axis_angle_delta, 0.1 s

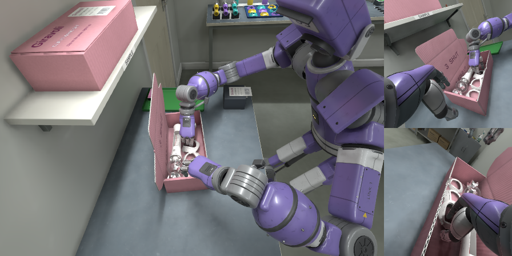R 526 -58 822, -2 -14 -99, 17 98 -14, 20, tips 15 22 124, 15 71 125, 6 44 71, -10 40 66. L 505 225 985, 13 -24 -96, -70 66 -26, 60, tips 14 -9 124, 21 -84 125, 4 -84 125, -13 -85 122. Base. Camera 523 555 1552, 0 -69 -73, -100 7 -6

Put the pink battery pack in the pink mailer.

right position: 0.0 -0.1 2.6; thumb: 0.0 0.1 0.0; index: 0.0 0.0 0.0; middle: 0.0 0.0 0.2; ring: 0.0 0.0 0.0
left position: 0.0 0.0 0.0; gripper: 6.0; thumb: 0.0 0.0 0.0; index: 0.0 0.1 0.0; middle: 0.0 0.1 0.0; ring: 0.0 0.1 0.0
base: 0.0 0.0 0.0
